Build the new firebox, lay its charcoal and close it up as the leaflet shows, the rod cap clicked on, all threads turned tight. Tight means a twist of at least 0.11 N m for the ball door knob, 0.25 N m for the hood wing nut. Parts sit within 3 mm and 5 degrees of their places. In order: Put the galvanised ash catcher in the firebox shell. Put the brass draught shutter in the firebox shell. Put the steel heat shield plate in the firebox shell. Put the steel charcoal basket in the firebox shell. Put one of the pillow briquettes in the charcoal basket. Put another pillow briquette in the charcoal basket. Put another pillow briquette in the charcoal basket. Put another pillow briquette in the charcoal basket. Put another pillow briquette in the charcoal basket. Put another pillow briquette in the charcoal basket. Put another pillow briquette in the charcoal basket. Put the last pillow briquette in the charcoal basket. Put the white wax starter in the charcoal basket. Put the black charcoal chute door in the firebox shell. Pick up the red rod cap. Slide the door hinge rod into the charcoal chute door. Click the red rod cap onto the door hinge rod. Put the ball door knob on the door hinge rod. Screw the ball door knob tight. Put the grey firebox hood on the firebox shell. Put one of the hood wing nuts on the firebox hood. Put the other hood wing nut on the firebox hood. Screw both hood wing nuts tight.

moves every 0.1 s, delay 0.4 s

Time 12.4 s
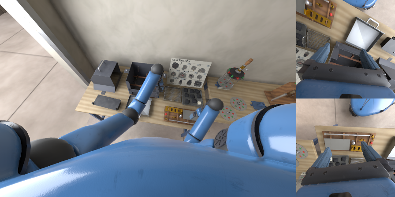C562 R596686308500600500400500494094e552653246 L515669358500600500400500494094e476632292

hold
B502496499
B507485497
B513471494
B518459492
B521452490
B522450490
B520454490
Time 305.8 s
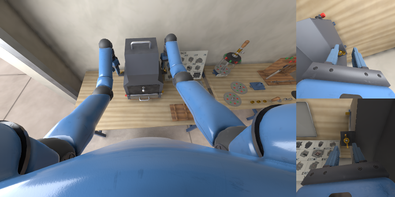C562 R538656410500600500403500476042e546602330 L435654394500600500411500545042e441614317

L500512499
R500500499 L500509499
hold
L500500500
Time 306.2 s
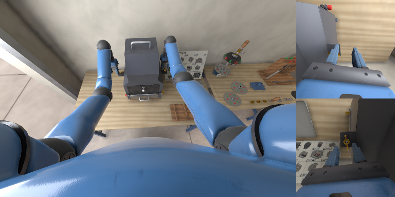C562 R538659410500600500403500476042e546602330 L433656393500600500401500512042e440616316

hold
R501499501 L500499501
R503500505 L496499504
R507499509 L494500510
R511499508 L497500519
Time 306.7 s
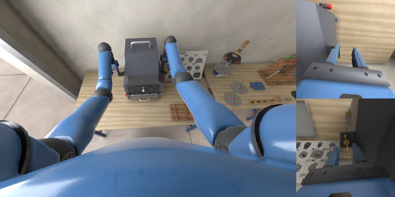C562 R538659410500600500403500476042e546602330 L433659393500600500401500511042e440617315

R514499506 L501499527
R516500503 L504499528
R517500500 L508499521
R515501493 L512499511
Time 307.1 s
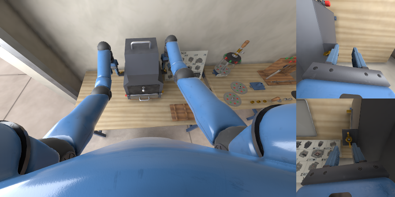C561 R540658412500600500403500477042e547598332 L431659396500600500401500511042e439614317

R511500482 L515498503
R508500473 L516498499
R506500471 L516498497
R501500477 L514499493
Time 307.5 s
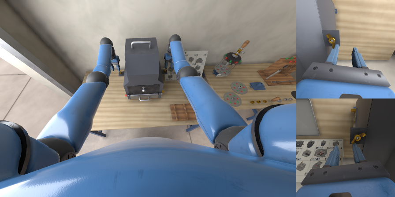C562 R547659412500600500403500477042e550596333 L434659406500600500401500512042e440597326

R494500485 L510500486
R486500491 L503500476
R481500494 L497501468
R481499498 L493501471
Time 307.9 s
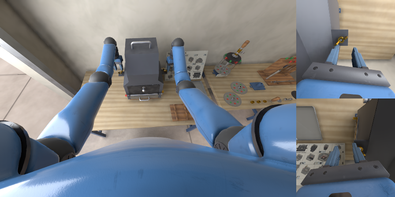C562 R550659402500600500403500477042e552612324 L440659406499600500401499512042e443597326

R483499503 L489500482
R487499514 L485500492
R490499527 L482500499
R493499531 L482500503
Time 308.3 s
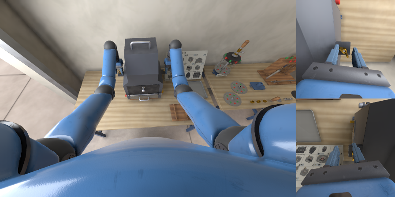C562 R544659399500600500403500477041e549617321 L441659395499600501401499511042e444613317

R498499525 L485500508
R505500515 L489500512
R512499508 L495499519
R516499504 L502499526
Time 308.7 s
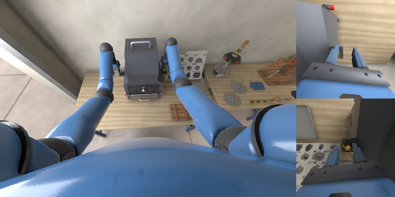C561 R539659407500600500403500476042e546609327 L435659393500600500401500512043e441617315

R518500503 L506499528
R517500499 L509499520
R514500492 L512499510
R510501481 L515499503
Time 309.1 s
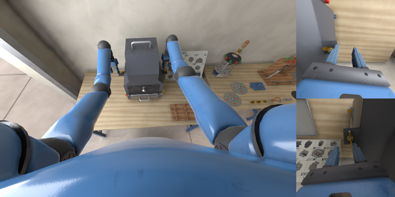C561 R542658413500600500403500476043e548595333 L432659399500600500401500512042e440611319

R508500472 L516499499
R505500470 L516499496
R500500477 L514499492
R493500486 L510499486
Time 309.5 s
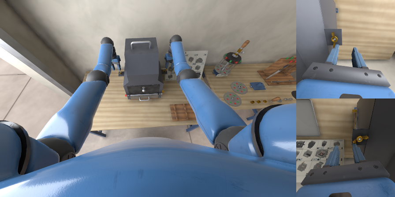C562 R548659411500600500403500477042e551599331 L435659406499600499401500512042e440596326

R486500492 L502500476
R482500494 L497501468
R481499498 L492501471
R483499503 L489500482
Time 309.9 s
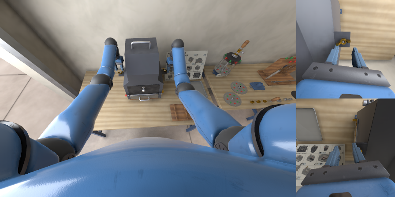C561 R549658401500600500403500477042e552615323 L441658405499600500401499512042e444600325

R487499515 L485500493
R490500528 L482500500
R493500532 L482500504
R500499524 L485500508
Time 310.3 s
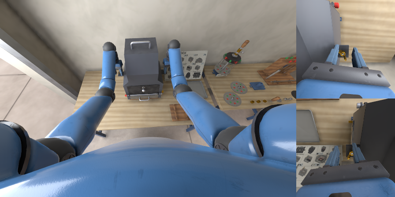C562 R542659399500600500403500477042e548617321 L440659393500600501401499512042e444616315

R507499513 L489500513
R513499507 L496499521
R516499505 L502499527
R517499503 L506498527
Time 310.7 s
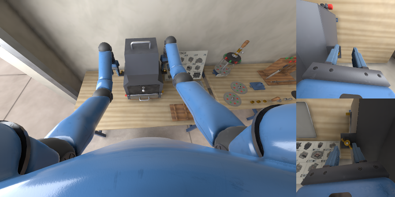C562 R538659410500600499403500476042e546603330 L433659393500600500401500512043e440617315

R517500499 L510499519
R514501491 L513500509
R510500479 L515499502
R508500471 L516498498
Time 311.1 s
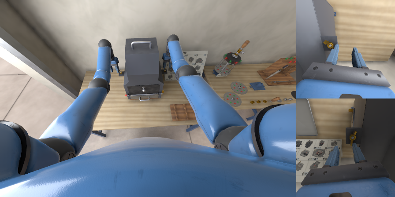C561 R544658413500600500403500476042e549595334 L432659403500600500401500512042e440605323

R504500471 L516498496
R499500478 L514499492
R492500486 L509500485
R485500492 L501501475
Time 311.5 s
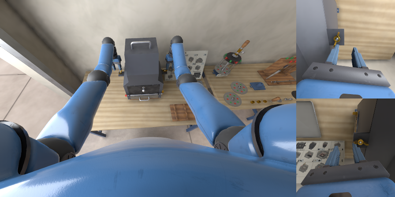C562 R549658407500600500403500477042e551604329 L437659406499600500401499512042e441596326

R481500495 L496501467
R481500499 L492501472
R484499504 L489500484
R488499516 L485499494
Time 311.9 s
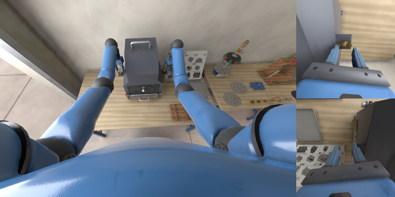C562 R547659400500600500403500477041e551616322 L441658402499600501401499511042e444604323

R490500528 L481500500
R494499531 L482500504
R500499523 L485501508
R507499513 L490500513
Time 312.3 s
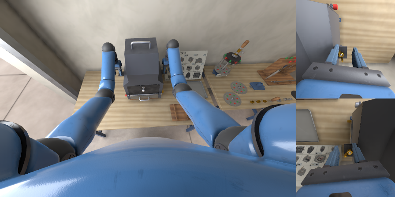C561 R541659401500600500403500477042e548616322 L438659393500600501401500512043e443617315

R513499507 L497499521
R517499504 L503498528
R518500502 L507498527
R517501498 L510499518
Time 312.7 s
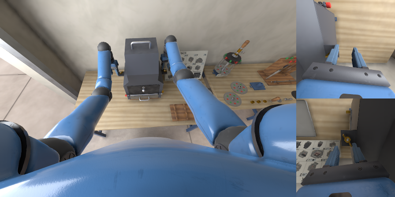C562 R539659411500600499403500476042e546599331 L432659395500600500401500511042e440615315

R513501490 L512500509
R509500479 L515500502
R508500471 L517499498
R504500472 L516499495
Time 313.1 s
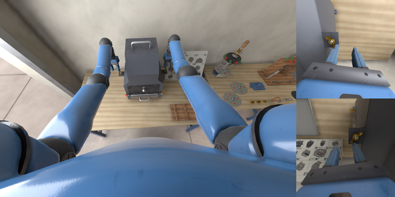C561 R546658413500600500403500477042e550595334 L433659405500600500401500512042e440600325

R498500479 L513499491
R491500487 L508500484
R485500491 L501501473
R482499494 L497500468
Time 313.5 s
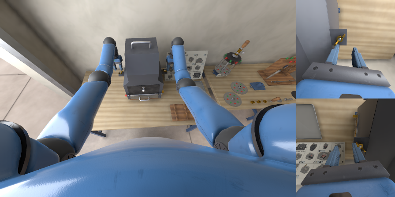C562 R550659404500600500403500477042e552610326 L439659406499600500401499512042e443596326

R487493496 L496494477
R494488497 L497488491
R499491499 L499491498
hold
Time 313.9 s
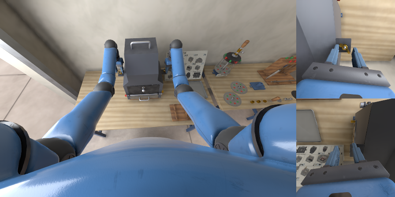C562 R545659399500600500403500477041e550617321 L441659398499600500401499511042e444610319

R501500501
hold
L500499500
hold
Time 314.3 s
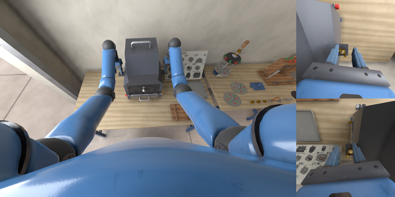C561 R543655399500600500403500476042e549617322 L441655394500600500401500511042e444615316

R499499499
R499499499
L500499500
hold
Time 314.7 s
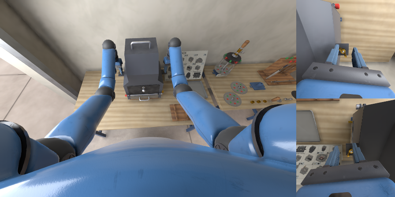C562 R543655399500600500403500476042e549616321 L441655394500600500401500511042e444615316

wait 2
R499499500500490500494 L502499504500491500494
R498499502500479500500 L505499509500484500500
R497499504500470500500 L505500510500484500500
R496499505500463500500 L504501508500487500500
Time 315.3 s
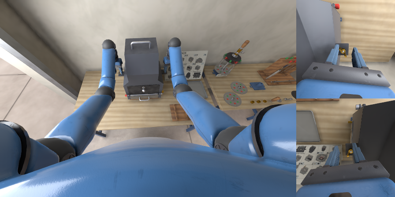C562 R543655398500600500403500476042e549616321 L441655394500600500401500512042e444615316

R495499505501460500500 L502504505500492500500
R495500504501458500500 L501506502500496500500
R495499504500457500500 L500512500
R495499504500457500500 L500515499500500500464
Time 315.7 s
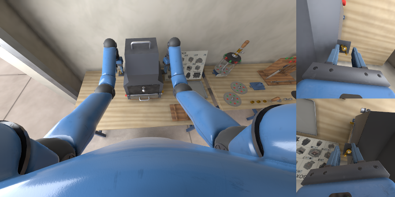C561 R542655399500600500414500450036e548615322 L442655397500600500400500493036e445611319

R496499505500458500500 L500511499
R496500505500459500500 L500503500
R496499505501463500500
R497500504501470500500
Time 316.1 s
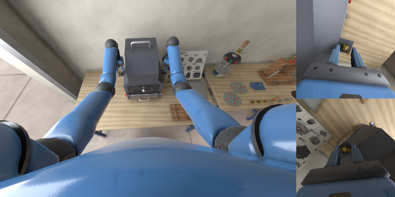C562 R540655402500600500460500408036e547613324 L443658399500600500401499485036e445610320

R498503502500480500500
R499507501500490500500
R500513501500496500500
R500517500500499500464
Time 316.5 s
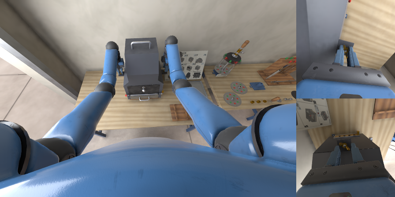C561 R538655404500600501521501402036e546611325 L443661399499600500401499485016e445610320

R500512500
hold
hold
hold
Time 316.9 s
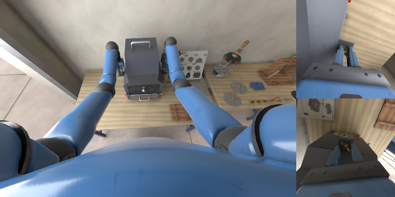C561 R537658405500600500540501408036e546610326 L443661399499600500401499485016e445610320

hold
R500499501500501500500 L500501500501501500500
R500499501500509500500 L500501500501509500500
R500499501500519500500 L500501500500519500500
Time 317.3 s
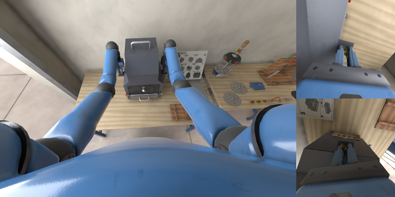C561 R537661404500600501540501408016e546611325 L443661399499600500401499485016e445610320

R500499500500528500500 L501501500500528500500
R501500500500535500500 L501501500500536500500
R500500500500539500500 L501501500500540500500
R500500500500541500500 L500501500500541500500
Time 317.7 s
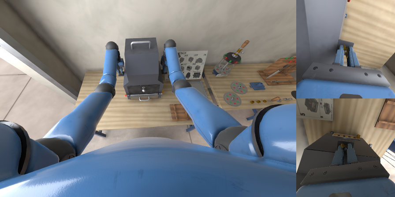C561 R537661404500600501535501406016e546611325 L443661399499600500400499491016e445611319

R500500500500541500500 L501502500500542500500
R500500500500539500500 L501502500500540500500
R500500499500534500500 L501502500499535500500
R500500499500528500500 L501502500500529500500
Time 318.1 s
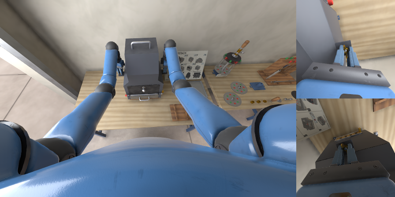C561 R537661404500600501485501401016e546611325 L443661399500600501408499540016e445611319

R500500499499524500500 L501502500500524500500
R500500499499521500500 L501502500500522500500
R500500499500520500500 L501502500500522500500
R500500499500521500500 L501502500500522500500
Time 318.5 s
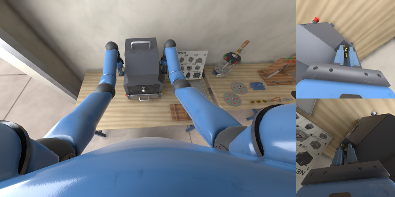C561 R537661405500600501433501426016e546611325 L443661399500600500445500584016e445611319

R500500499499521501500 L501502500500522500500
R500500499499521501500 L501502500500521500500
R500500499500520500500 L501502500500521500500
R500500499500518500500 L501502500500519500500
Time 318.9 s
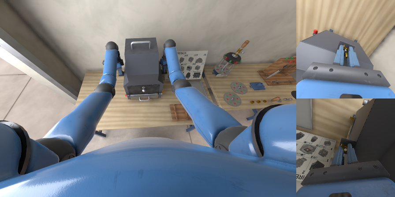C561 R538661405501600501412501452016e546611325 L443661399499600500477500597016e445611319

R499500499499511501500 L501502500500512499500
R499500499499505501500
hold
hold
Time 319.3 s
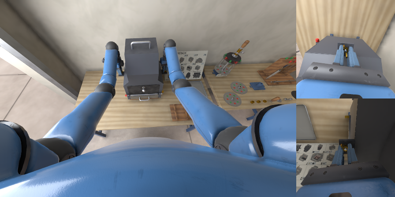C561 R538661405501600501402501480016e546610325 L443661399499600500506500600016e445611319

L500500500500500500500
hold
hold
hold
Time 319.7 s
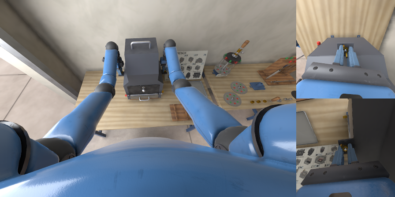C561 R537661405501600500401501488016e546610326 L443661399499600500513500599016e445611319

L500500500500500500500
hold
hold
hold
R500500499500502500520 L500500500500501500520
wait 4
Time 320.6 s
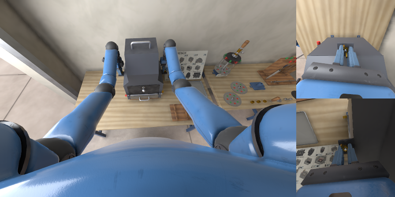C562 R537661405500600500401500489016e546610325 L443661399499600500512500599016e445611319

hold
hold
hold
hold
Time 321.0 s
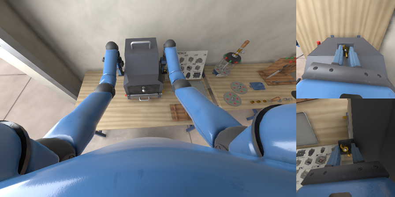C561 R537661404501600500401501490036e546611325 L443661399499600500512500599027e445611319

hold
L500500499500502500500
R500500500 L500500499500504500500
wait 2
R501487500500500500513 L501489500
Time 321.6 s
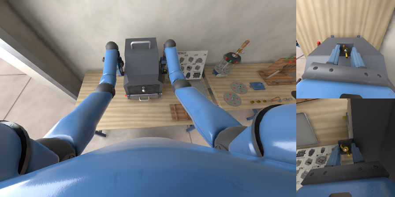C562 R538661404500600500400500490036e546610325 L443661399499600500513500599036e445611319

R502475499 L500477499501500500514
R509473496503503500500 L495472496502498500500
R518480491505506500500 L488477490504496500500
R530495484508510500500 L480491481508494500500
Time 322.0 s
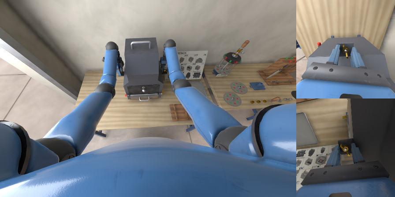C562 R538661404501600500400500490036e546610325 L443661399499600500516500599036e445611319

R539509476511512500500 L473508472511492500500
R542518467513513499500 L470520463513491500500
R540522462513512499500 L471526457514491500500
R536523457512510499500 L473528453513492501500
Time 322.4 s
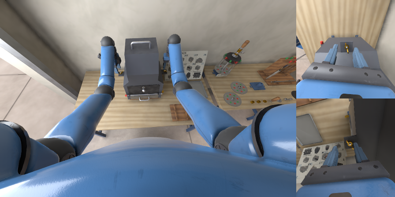C562 R543651402501600506400501497049e548614323 L439650396499600506512494599050e444613317

R532522454512508499500 L476526451512493502500
R527522452512506499500 L480524449512493503500
R522521450512505498500 L483522447511494503500
R517520449511502497500 L486519447510495504500
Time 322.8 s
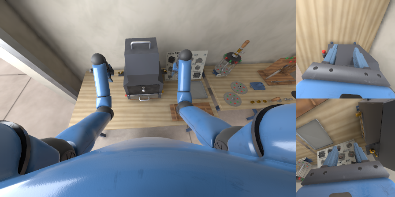C562 R561659387504597525401500515049e555634304 L426659379497597526499474597050e439635296

R512518450510499497500 L489516449509496505500
R506514460508498497500 L492512459507497504500
R503510471505498497500 L495508471505498503500
R502506486 L497504485
